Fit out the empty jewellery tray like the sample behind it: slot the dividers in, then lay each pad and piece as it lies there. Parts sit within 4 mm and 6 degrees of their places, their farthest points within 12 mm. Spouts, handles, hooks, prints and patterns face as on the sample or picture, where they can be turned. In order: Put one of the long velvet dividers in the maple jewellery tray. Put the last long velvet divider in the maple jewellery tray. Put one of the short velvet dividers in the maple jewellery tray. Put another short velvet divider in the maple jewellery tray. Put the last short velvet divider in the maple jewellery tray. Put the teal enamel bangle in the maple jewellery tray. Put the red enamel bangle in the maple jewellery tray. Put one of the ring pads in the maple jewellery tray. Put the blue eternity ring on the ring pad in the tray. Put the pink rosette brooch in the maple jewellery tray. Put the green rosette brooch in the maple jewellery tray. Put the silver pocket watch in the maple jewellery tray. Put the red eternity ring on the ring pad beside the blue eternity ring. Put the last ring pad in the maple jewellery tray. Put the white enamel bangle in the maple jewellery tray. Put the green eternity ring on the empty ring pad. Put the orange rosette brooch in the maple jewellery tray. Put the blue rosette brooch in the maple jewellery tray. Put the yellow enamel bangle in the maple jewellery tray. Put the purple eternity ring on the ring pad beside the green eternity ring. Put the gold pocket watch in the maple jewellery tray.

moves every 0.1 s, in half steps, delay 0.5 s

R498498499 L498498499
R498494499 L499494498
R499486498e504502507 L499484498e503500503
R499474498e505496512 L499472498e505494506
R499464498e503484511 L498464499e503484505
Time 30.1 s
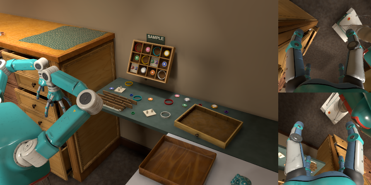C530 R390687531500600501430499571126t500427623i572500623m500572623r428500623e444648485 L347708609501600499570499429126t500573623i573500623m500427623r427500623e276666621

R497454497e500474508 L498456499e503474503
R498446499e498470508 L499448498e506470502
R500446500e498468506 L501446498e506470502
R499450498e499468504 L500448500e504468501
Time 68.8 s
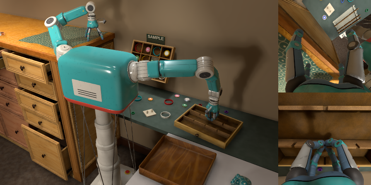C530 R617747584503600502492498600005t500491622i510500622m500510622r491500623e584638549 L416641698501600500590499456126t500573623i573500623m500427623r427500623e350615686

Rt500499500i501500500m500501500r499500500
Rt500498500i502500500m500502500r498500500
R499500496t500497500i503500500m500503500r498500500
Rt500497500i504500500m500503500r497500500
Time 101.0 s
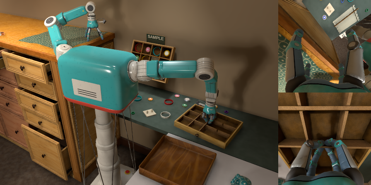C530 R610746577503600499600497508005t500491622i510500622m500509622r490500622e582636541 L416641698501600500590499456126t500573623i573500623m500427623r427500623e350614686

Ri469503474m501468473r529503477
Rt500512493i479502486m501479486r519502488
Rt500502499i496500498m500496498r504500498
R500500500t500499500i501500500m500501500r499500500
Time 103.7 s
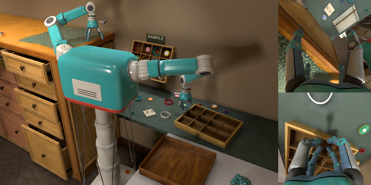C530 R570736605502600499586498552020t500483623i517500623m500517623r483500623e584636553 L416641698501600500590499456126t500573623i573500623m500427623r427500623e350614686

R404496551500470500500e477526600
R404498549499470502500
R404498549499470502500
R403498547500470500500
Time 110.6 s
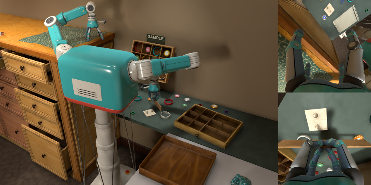C530 R530734626503600496549502587005t500491622i510500622m500509622r490500621e580645587 L417641698501600500590499456126t500573623i573500623m500427623r427500623e350614686

R591496445499526496500
R591500443499526496500
R591498443501526496500
R590498443501528498500
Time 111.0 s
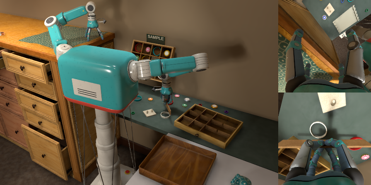C530 R551734614504600494566502575005t500491622i510500622m500509622r490500621e584639567 L417641698501600500590499456126t500573623i573500623m500427623r427500623e350615686

R590498443499528498500e490478455
R588498440499526496500
R588498440501526496500
R587498438501526496500
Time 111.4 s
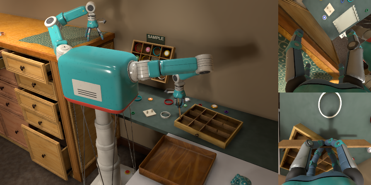C530 R571734602505600493579500561005t500491622i510500622m500509622r490500621e584634550 L417641698501600500590499456126t500573623i573500623m500427623r427500623e350614686

R589498438499526496500
R587498438499526496500
R585498437499526496500
R580500440501524496500
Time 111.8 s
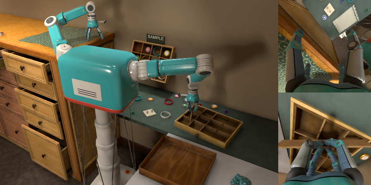C530 R591734589506600492590498543005t500491622i510500622m500509622r490500621e581630540 L416641698501600500590499456126t500573623i573500623m500427623r427500623e350614686

R571500448501522496500
R554504457499516498500
R536506471499510498500
R518504487501506498500
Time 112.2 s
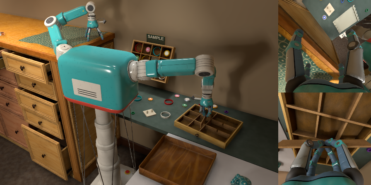C530 R608734577507599491596496527005t500491622i510500622m500509622r490500621e580629536 L416641698501600500590499456126t500573623i573500623m500427623r427500623e350614686

R506500495
Rt500519486i470501474r528501478
R498498499
hold
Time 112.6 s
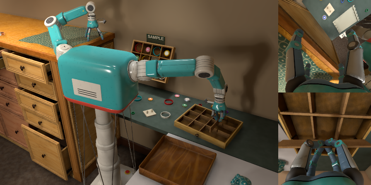C530 R624735564507599490599494511005t500491622i510500622m500509622r490500621e580632536 L416641698501600500590499456126t500573623i573500623m500427623r427500623e350614686

hold
hold
R500500500
R500504500497500497500
R500508500495498494500
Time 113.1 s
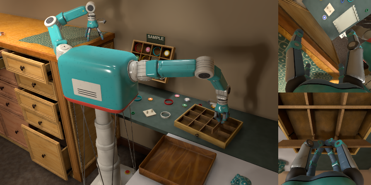C530 R625735563508599490599493509005t500491621i510500622m500509622r490500621e580632536 L416641698501600500590499456126t500573623i573500623m500427623r427500623e350614686

R499510502497498497500
R500510500496500501500
R498506499498500501500
R496504501499496502500
R498502501500496500500
R501502502502500499500
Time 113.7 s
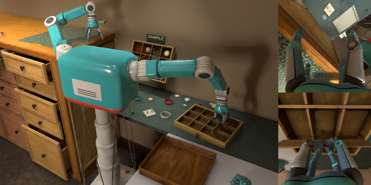C530 R625737563510599488599491510005t500491621i510500622m500509622r490500621e581633538 L417641698501600500590499456126t500573623i573500623m500427623r427500623e350614686

R504504501505502497500
R501506498506502493500
R498506499506502493500
R495502503505504497500
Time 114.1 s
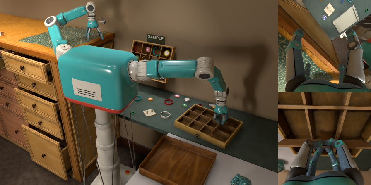C530 R625739564509599487599492511005t500491621i510500622m500509622r491500621e581634539 L416641698501600500590499456126t500573623i573500623m500427623r427500623e350614686

R496502501504504501500
R501502498508502507500
R504504495511498512500
R501506496509498511500
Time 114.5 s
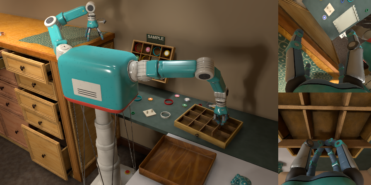C530 R625740564513599490599488510005t500491621i510500622m500509622r491500621e581634538 L416641698501600500590499456126t500573623i573500623m500427623r427500623e350614686

R501508498507500506500
R501510498503502503500
R501510498503502503500e504506514
R501508498e504506509
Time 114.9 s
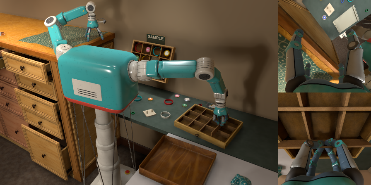C530 R625741564510599494599491508005t500491621i510500622m500509622r490500622e581635538 L416641698501600500590499456126t500573623i573500623m500427623r427500623e350614686

R500508500e502506507
R498510499t500518487i470501474r528501478e503510505
R500508500e503510505
R498508499
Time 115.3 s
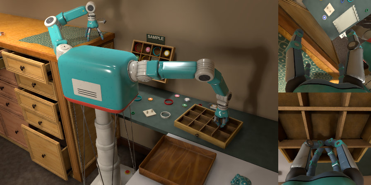C530 R626744563505600498600495508005t500491621i510500622m500509622r490500621e582637539 L416641698501600500590499456126t500573623i573500623m500427623r427500623e350614686

R498506499
Rt500518488i469501474r528501478
Ri469501474r528501478
Ri469501474r528501478
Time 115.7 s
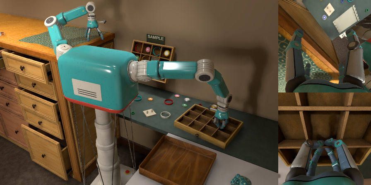C530 R626746563504600499600496508005t500491621i510500622m500509622r490500622e582638540 L416641698501600500590499456126t500573623i573500623m500427623r427500623e350614686

Ri471501475m500470476r527501479
Rt500509495i484501490m500484491r514501492
R498498499t500499500i500500501m500500501r500500501
Rt500498500i502500500m500502500r498500500
R498498499499500502500t500498500i503500500m500503500r497500500
Rt500497499i503500499m500503499r497500499
hold
Ri502500500
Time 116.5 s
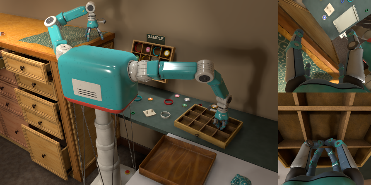C530 R626747563505600499600495508007t500490622i510500622m500510623r490500622e582639540 L416641698501600500590499456126t500573623i573500623m500427623r427500623e350614686

Rt500501500r499500500
R501498498t500501500
R500488500
R500470500m500501500
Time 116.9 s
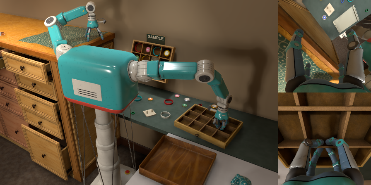C530 R625747563504600499600496508014t500486621i514500622m500514623r486500622e582639540 L417641698501600500590499456126t500573623i573500623m500427623r427500623e350614686

R498468499t500499501i501500500m500502500
R499482498
Rt500498501i502500500m500502500r499500500
Rt500498501i502500501r498500501
Rt500497501i502500501m500502501r497500501
